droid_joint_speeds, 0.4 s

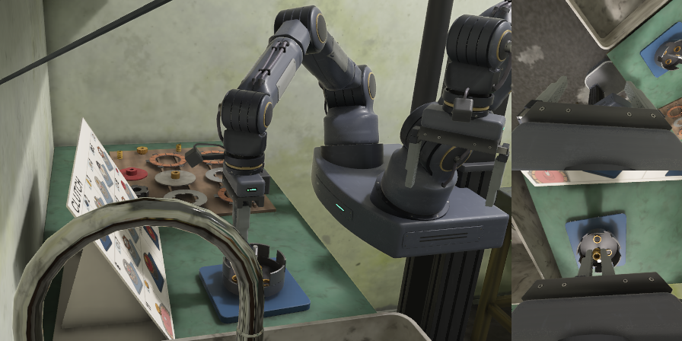R joints -47 74 1 49 -15 72 54, 456 235 131, 0 1 -100, 0 -100 -1, 14. L joints 9 -28 -23 119 -28 77 18, 178 422 280, 0 0 -100, 71 -70 0, 110. Torso joints 533. Base. Camera 708 1115 611, -28 -89 -37, -96 28 6

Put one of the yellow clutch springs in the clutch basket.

[0.01, 0.02, -0.01, 0.04, 0.00, -0.07, 0.01, 1.00, 0.00, 0.00, 0.00, 0.00, 0.00, 0.00, 0.00, 0.00, 0.000, 0.000, 0.000, 0.000]
